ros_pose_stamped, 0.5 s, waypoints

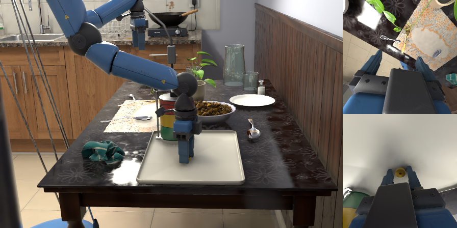R 460 -403 19, 0 0 -100, -62 -79 0, 40. L 515 343 261, 0 0 -100, 0 -100 0, 94. Base. Camera 45 -1526 525, 30 91 -29, 95 -32 -3
right_pose: {position: {x: 0.4596, y: -0.4030, z: 0.0192}, orientation: {x: 0.945, y: -0.327, z: 0.002, w: 0.001}}
right_gripper: {position: 0.0403}
left_pose: {position: {x: 0.5147, y: 0.3434, z: 0.2609}, orientation: {x: 1.000, y: 0.000, z: 0.000, w: 0.000}}
left_gripper: {position: 0.0940}
base: {forward: 0.0000, left: 0.0000, turn_left: 0.000}

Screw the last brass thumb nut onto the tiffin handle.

right_pose: {position: {x: 0.4597, y: -0.4029, z: 0.0196}, orientation: {x: 0.944, y: -0.330, z: 0.002, w: 0.001}}
right_gripper: {position: 0.0003}
left_pose: {position: {x: 0.5150, y: 0.3433, z: 0.2607}, orientation: {x: 1.000, y: 0.000, z: 0.000, w: 0.000}}
base: {forward: 0.0001, left: 0.0000, turn_left: 0.000}
